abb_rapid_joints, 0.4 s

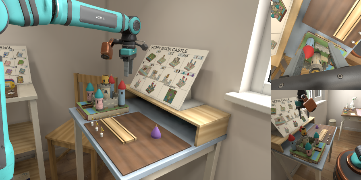R joints -32 -1 95 1 85 -115, 560 315 235, 1 2 -100, -54 -84 -2, 53. Camera 335 -547 415, 28 91 -29, 96 -28 4
MoveAbsJ [-32.1,-1.2,95.3,0.5,84.7,-115.5], vmax, fine, tool0;
g_MoveTo 53.4;

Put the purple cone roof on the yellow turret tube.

MoveAbsJ [-20.4,-3.0,97.5,-0.2,84.9,-111.2], vmax, fine, tool0;
g_MoveTo 58.4;
